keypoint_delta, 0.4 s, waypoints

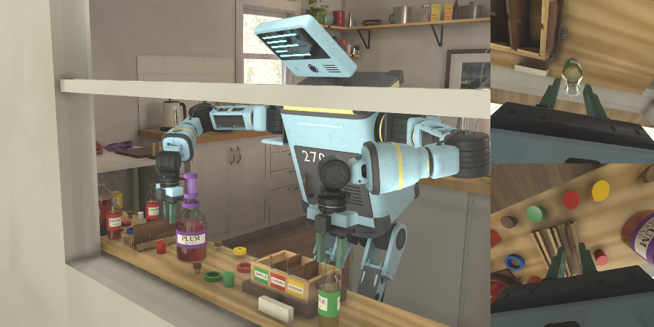R -264 509 1737, 0 100 0, 63 0 -77, 26. L 200 428 1129, 0 100 0, 70 0 -71, 44. Base. Camera 599, 0 18 98, 100 0 0

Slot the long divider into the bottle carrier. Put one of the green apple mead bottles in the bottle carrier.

R500508500500500500500500500 L501509501499501499499501499 B500500500
